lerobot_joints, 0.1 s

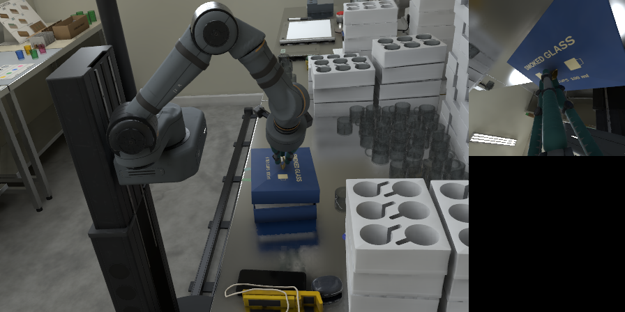R joints 94 -104 39 111 42 50 -50, 376 70 130, -7 56 -83, -2 -83 -56, 16. Torso joints 802. Base. Camera 376 -1042 796, -11 86 -50, 99 6 -11
{"j1.pos": 94.4, "j2.pos": -104.5, "j3.pos": 39.2, "j4.pos": 111.2, "j5.pos": 42.2, "j6.pos": 50.1, "j7.pos": -49.7, "grip.pos": 13, "t1.pos": 801.9, "forward.pos": 0.0, "left.pos": 0.0, "turn_left.pos": 0.0}

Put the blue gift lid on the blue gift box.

{"j1.pos": 95.3, "j2.pos": -105.0, "j3.pos": 40.3, "j4.pos": 111.3, "j5.pos": 43.4, "j6.pos": 49.2, "j7.pos": -51.1, "grip.pos": 0, "t1.pos": 802.0, "forward.pos": 0.0, "left.pos": 0.0, "turn_left.pos": 0.0}
